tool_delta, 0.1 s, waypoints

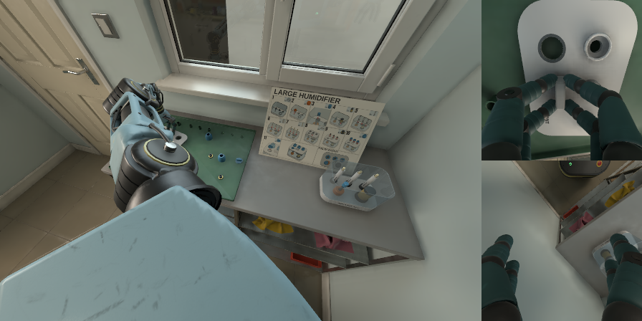R 424 269 -13, 0 100 0, -59 0 81, 112, tips 19 -66 131, 19 66 131, -19 66 131, -19 -66 131. L -373 569 619, 0 100 -1, -49 -1 -87, 5, tips 18 9 130, 19 -12 131, -19 -12 131, -19 9 131. Base. Head 54 52. Camera 604, 0 79 61, 100 0 0

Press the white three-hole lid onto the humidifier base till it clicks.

R500500500500500500500i500500500m500500500 L500500430500500501495t500473483i500540471m500539470r500463472 B500500500 E499500
